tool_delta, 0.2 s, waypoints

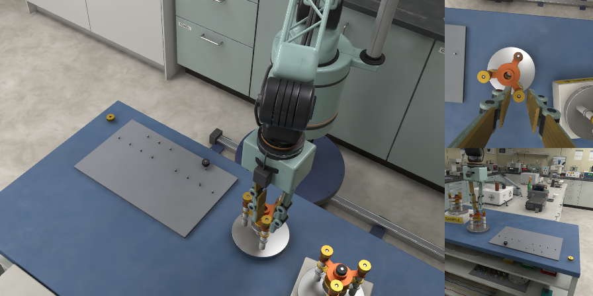R 137 930 670, 0 100 0, 79 0 -61, 33. Base. Camera 1939, 3 73 69, 100 -4 0

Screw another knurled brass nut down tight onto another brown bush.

R500500500500500570468 B500500500
